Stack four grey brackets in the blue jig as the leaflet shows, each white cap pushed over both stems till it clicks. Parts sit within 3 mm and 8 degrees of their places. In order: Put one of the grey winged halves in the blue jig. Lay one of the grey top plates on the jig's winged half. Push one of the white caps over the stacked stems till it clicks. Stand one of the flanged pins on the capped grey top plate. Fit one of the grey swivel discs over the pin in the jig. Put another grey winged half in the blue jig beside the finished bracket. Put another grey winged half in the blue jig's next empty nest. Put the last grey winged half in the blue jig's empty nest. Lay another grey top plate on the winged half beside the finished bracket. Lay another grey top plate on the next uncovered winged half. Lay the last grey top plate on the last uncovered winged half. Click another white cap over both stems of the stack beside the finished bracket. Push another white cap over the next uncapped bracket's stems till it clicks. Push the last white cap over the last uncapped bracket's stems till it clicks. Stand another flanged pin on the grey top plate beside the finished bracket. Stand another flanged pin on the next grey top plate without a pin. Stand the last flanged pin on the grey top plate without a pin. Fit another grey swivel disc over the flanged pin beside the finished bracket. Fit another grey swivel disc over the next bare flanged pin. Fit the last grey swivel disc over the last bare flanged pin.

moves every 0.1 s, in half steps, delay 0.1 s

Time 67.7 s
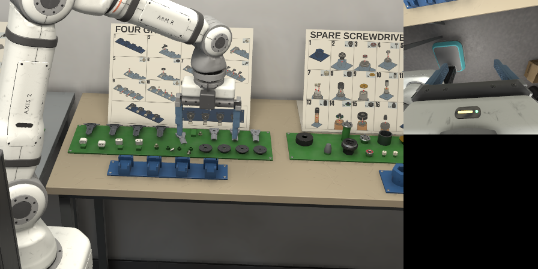C532 R511701561500600500600500492110e437604518

hold
B496500500
B486500500
B477500500
B475500500
B482500500
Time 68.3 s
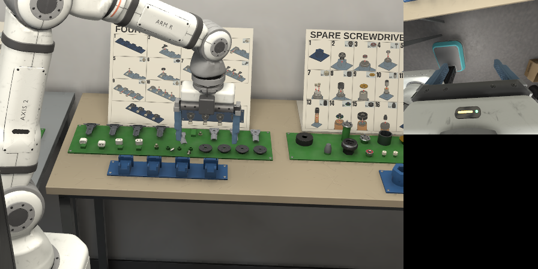C532 R510701552500600500600500492110e437604510

B492500498
B498500491
B499500478
B499500462
R502500496 B500499446
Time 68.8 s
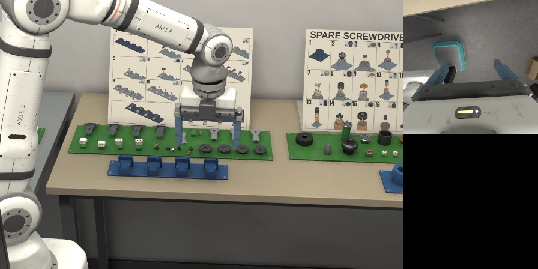C532 R512701547500600500599500489110e437604507

B501499430
B501500417
R499498498 B501499405
R502500499 B501498396
B501499391
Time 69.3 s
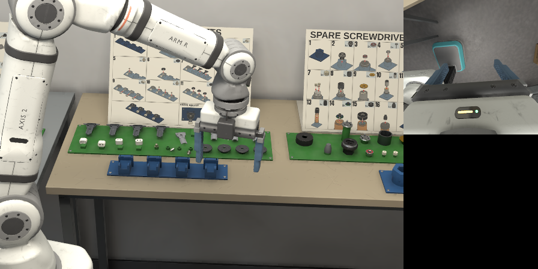C532 R524701526500600500595500469110e442604502

R499498498500502500500 B501498384
B502496386
R506504501 B500498392
B497499402
B503496408
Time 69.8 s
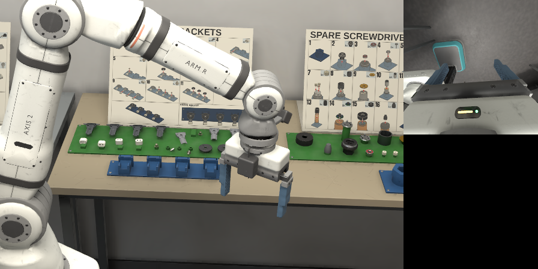C532 R530700490501600500581500442110e446604492

B504497427
R505504506 B499503451
R484490502 B498501460
R503500500500498500500 B497499474
R508506501 B501500484
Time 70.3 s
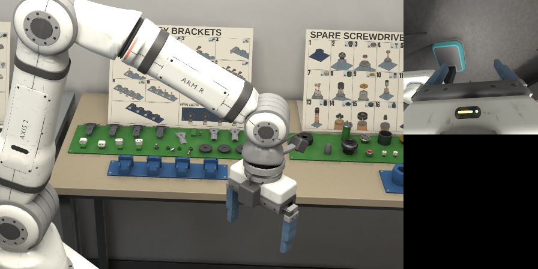C532 R534702474500600500572500431110e449604487

R494496502 B511500490
R501500504 B523500494
B533500497
B540501499
B543501500
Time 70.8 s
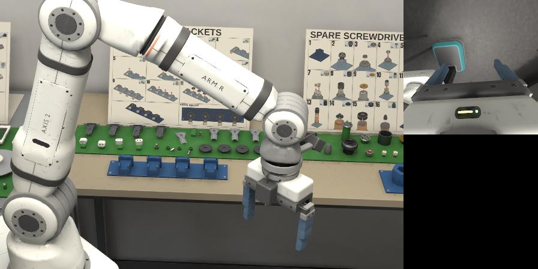C532 R543701481500600500571500429110e459604496

B542501501
B536501501
B527501501
B515501501
R498498497
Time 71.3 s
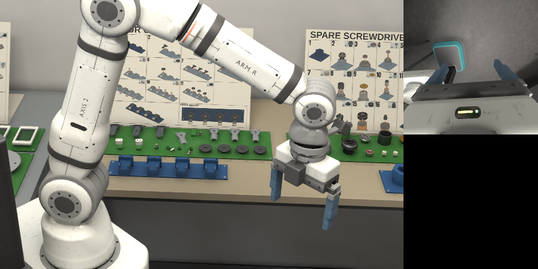C532 R555701493500600500571500429110e470604507

hold
hold
hold
hold
R498500501500500500460 B500500500
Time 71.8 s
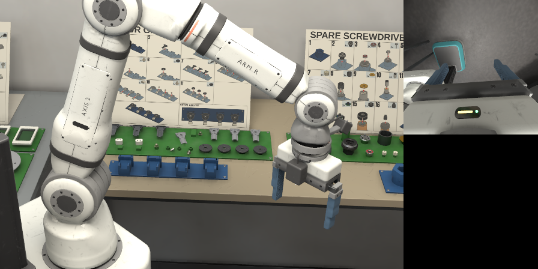C532 R554701493500600500571500429110e470604508

R493502508500500500460
R486504518500498500460
R473508534500496500460
R460514552500492500460
R445520572500490500460
